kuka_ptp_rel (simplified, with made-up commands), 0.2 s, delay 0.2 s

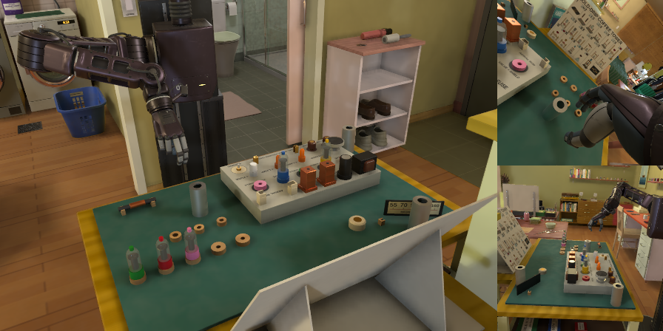R joints 114 46 -117 135 56 -65 88, 433 -90 163, 0 0 -100, 98 21 0, 45, tips 12 10 104, 20 68 105, 5 68 105, -8 34 55, -18 33 50. Torso joints 628. Base. Camera 1367 -146 640, -85 21 -49, 27 96 -4

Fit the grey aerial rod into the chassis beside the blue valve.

PTP_REL {A1 -0.85, A2 9.13, A3 -2.43, A4 1.46, A5 -2.86, A6 2.13, A7 -6.80}
GRIP(45.3)
